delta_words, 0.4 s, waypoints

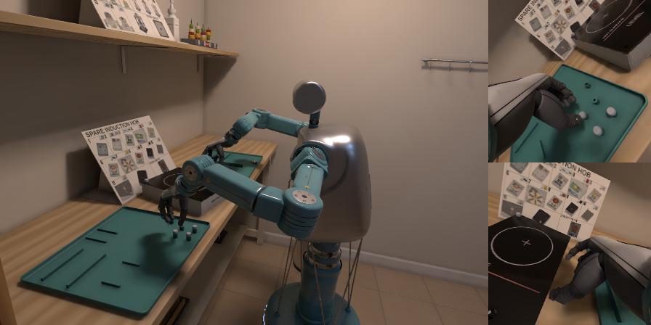R -119 426 1190, -18 94 -29, -83 2 56, 44, tips 18 1 124, 24 84 125, 5 34 76. L -185 463 785, 0 100 1, 86 0 -51, 28, tips 15 -25 125, 24 -68 125, 6 -69 126. Base. Camera 529, 2 32 95, 100 -6 0

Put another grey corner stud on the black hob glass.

R right 0 close 1t500500500m500500500 L right 2 down 34 near 3 tipaway 0 close 1t500500500i500500500m500500500 B500500500
